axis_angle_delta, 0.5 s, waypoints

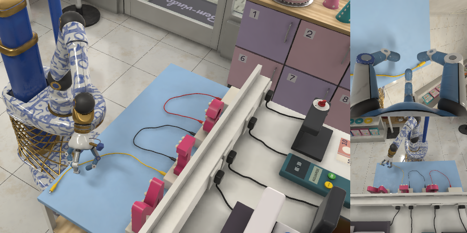R 442 -329 68, 23 -50 -84, -62 -74 27, 40, tips 0 -28 133, 25 14 133, -25 14 133. Base. Camera 1065 -895 1225, -30 62 -72, 86 50 8

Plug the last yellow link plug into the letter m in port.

position: -6.6 -5.7 -4.1; rotation: 0.03 0.04 -1.00 15.0; gripper: 4.1; thumb: 0.0 -0.1 0.0; index: 0.0 0.0 0.0; middle: -0.1 0.1 0.0
base: 0.0 0.0 0.0
